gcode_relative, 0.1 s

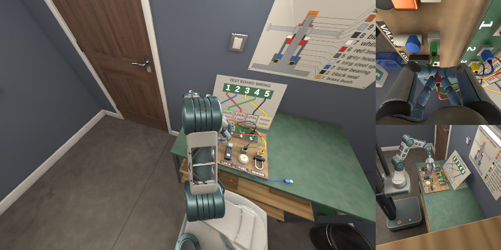R 445 112 104, 0 -59 -81, 71 -57 41, 20, tips 0 -19 155, 13 0 154, 0 21 156, -21 0 156. Base. Head 20 52. Camera 10 188 705, 58 21 -79, 33 -94 0

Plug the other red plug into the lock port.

G91 G1 X-2.2 Y-0.4 Z-4.5 A0.0 B0.0 C0.0 S16.5
